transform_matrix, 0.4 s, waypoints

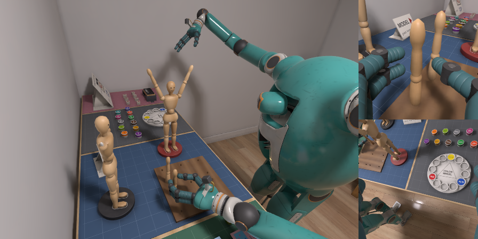R 442 -500 419, 43 61 -67, 61 -74 -28, 126, tips 0 -75 146, 12 74 147, -12 74 147. L 505 173 88, 77 -63 -11, -63 -78 -1, 32, tips 0 25 145, 12 -24 146, -12 -24 146. Base. Camera 533 623 584, -5 -87 -49, -100 4 4
right matrix: 0.662 0.613 0.431 0.442 0.288 -0.739 0.609 -0.500 0.692 -0.279 -0.665 0.419; gripper: 0.126; thumb: 0.000 -0.075 0.146; index: 0.012 0.074 0.147; middle: -0.012 0.074 0.147
left matrix: 0.073 -0.630 0.773 0.505 -0.077 -0.776 -0.626 0.173 0.994 -0.014 -0.105 0.088; gripper: 0.032; thumb: 0.000 0.025 0.145; index: 0.012 -0.024 0.146; middle: -0.012 -0.024 0.146
base: 0.000 0.000 0.000

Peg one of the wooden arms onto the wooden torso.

left gripper: 0.017; thumb: 0.000 0.018 0.145; index: 0.012 -0.015 0.146; middle: -0.012 -0.015 0.146
